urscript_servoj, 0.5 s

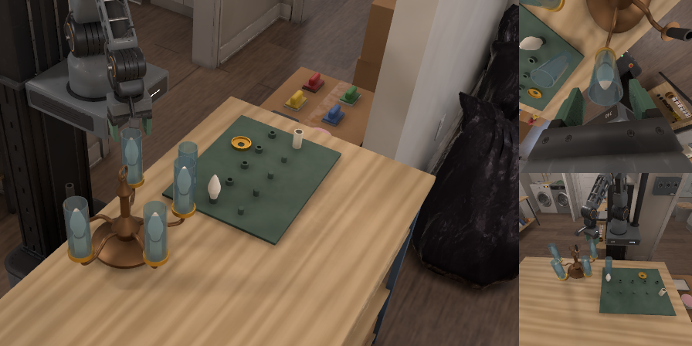R joints 35 6 128 0 46 0, 338 -192 247, 0 0 -100, -57 -82 0, 70. Torso joints 588. Base. Camera 1191 -1239 1259, -33 69 -64, 87 49 9
servoj([0.6045, 0.0989, 2.2282, 0.0018, 0.8097, 0.0055])
rq_move(66)
set_torso([0.588])
set_base([0.000, 0.000, 0.0000])

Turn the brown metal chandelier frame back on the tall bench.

servoj([0.7359, 0.0650, 2.1440, 0.0025, 0.9249, 0.0930])
set_base([0.000, 0.000, 0.0001])
